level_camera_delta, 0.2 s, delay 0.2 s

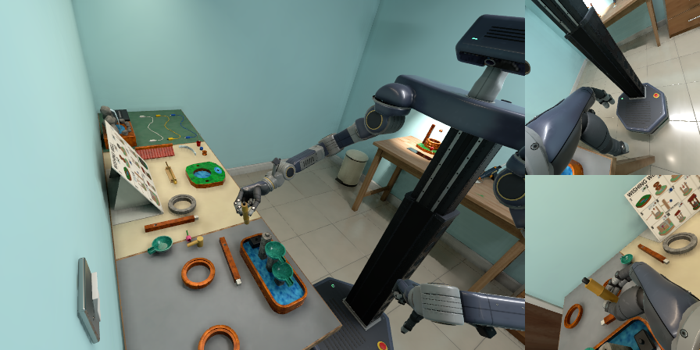R 25 597 666, -11 38 -92, -98 13 17, 15, tips 15 31 124, 24 60 125, 6 61 125, -10 42 56, -22 41 51. L 491 638 371, 2 100 1, -48 1 -88, 80, tips 15 1 124, 24 -94 126, 7 -94 126, -10 -40 66, -21 -39 59. Base. Camera 789, 8 55 83, 99 -14 0

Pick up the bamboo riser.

R538501508477488511485t502517495i499492498m500492497r500500500l501499501 L499500500500500500499t500500500i500501500m500500500r500500500l500500499 B500500500
